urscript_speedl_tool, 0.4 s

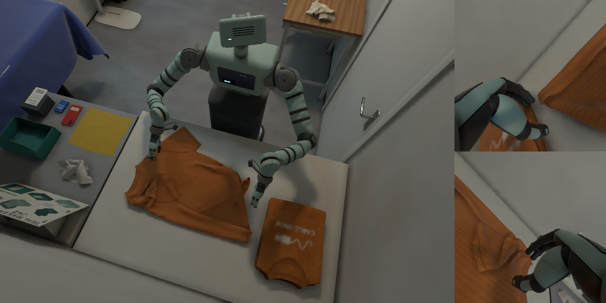R -336 1180 524, -9 96 -28, -29 -30 -91, 40, tips 13 13 104, 18 66 105, 3 66 105. L 134 1161 305, -4 99 -9, 30 10 95, 40, tips 13 -13 105, 18 -66 105, 3 -66 105. Base. Camera 1315, 1 91 42, 100 -1 0

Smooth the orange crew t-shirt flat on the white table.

speedl(in_tool([-0.010, -0.006, -0.042, 0.08, 0.00, 0.00]), a=5) # right
rq_move(129) # right
set_thumb([0.000, 0.000, 0.000]) # right
set_index([0.000, 0.000, 0.000]) # right
set_middle([0.000, 0.000, 0.000]) # right
speedl(in_tool([0.000, 0.093, -0.027, -0.10, 0.00, 0.00]), a=5) # left
rq_move(126) # left
set_thumb([0.000, 0.000, 0.000]) # left
set_index([0.000, 0.000, 0.000]) # left
set_middle([0.000, 0.000, 0.000]) # left
set_base([0.000, 0.000, 0.000])
